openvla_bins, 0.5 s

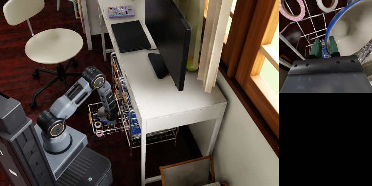R -190 193 2021, -10 45 89, -24 -88 42, 25. Camera 1911, 0 -70 -71

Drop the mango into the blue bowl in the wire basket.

130 118 113 129 128 128 68
